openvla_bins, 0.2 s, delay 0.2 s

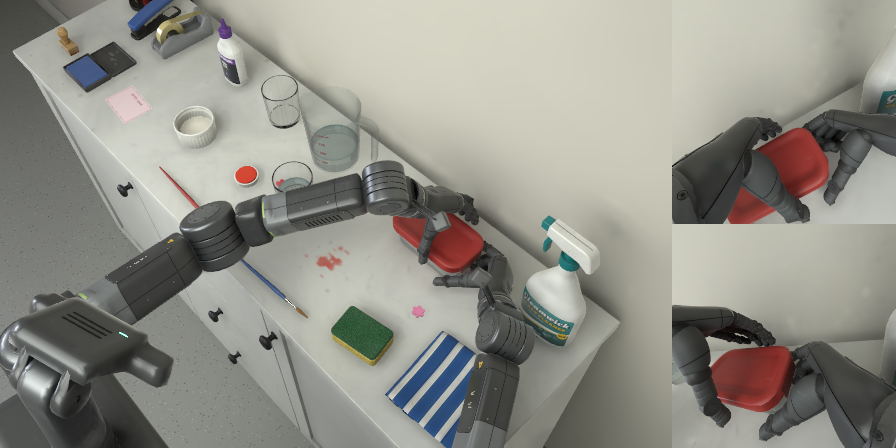R 231 71 1259, -54 -18 82, 74 -57 35, 72, tips 15 -12 123, 16 105 124, 6 43 75, -10 40 66, -21 39 60. L 204 27 1242, 20 69 69, -76 56 -34, 96, tips 15 17 120, 21 -111 121, 4 -111 123, -13 -112 119, -27 -105 102. Camera 1966, -7 -58 -81

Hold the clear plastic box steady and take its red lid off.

128 128 128 128 128 128 190 128 128 128 128 128 128 128 128 128 128 128 128 128 128 128 128 128 128 129 127 129 255 128 128 128 128 128 128 128 128 128 128 128 128 128 128 128
